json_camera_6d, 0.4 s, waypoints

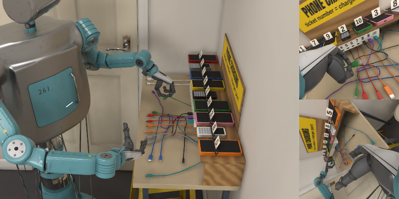R -55 133 1358, 8 -72 69, 58 60 55, 96, tips 15 -12 123, 21 106 124, 4 106 125. L 79 -7 1729, 3 96 29, -99 7 -12, 0, tips 15 -38 106, 20 -51 108, 6 -43 69. Base. Camera 1072, 0 -83 -56
{"right": {"position": [-0.055, 0.133, 1.358], "rotation": [0.810, -0.358, -0.465, 0.581, 0.599, 0.551], "gripper": 0.096, "thumb": [0.015, -0.012, 0.123], "index": [0.021, 0.106, 0.124], "middle": [0.004, 0.106, 0.125]}, "left": {"position": [0.079, -0.007, 1.729], "rotation": [0.137, 0.283, -0.949, -0.990, 0.073, -0.121], "gripper": 0.000, "thumb": [0.015, -0.038, 0.106], "index": [0.020, -0.051, 0.108], "middle": [0.006, -0.043, 0.069]}, "base": [0.000, 0.000, 0.000]}

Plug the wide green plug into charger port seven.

{"right": {"position": [-0.055, 0.132, 1.358], "rotation": [0.809, -0.358, -0.465, 0.582, 0.599, 0.551], "gripper": 0.096, "thumb": [0.015, -0.012, 0.123], "index": [0.021, 0.106, 0.124], "middle": [0.004, 0.106, 0.125]}, "left": {"position": [0.100, 0.015, 1.708], "rotation": [0.612, 0.160, -0.775, -0.768, 0.355, -0.533], "gripper": 0.000, "thumb": [0.018, -0.043, 0.104], "index": [0.020, -0.047, 0.106], "middle": [0.006, -0.044, 0.070]}, "base": [0.000, 0.000, 0.000]}
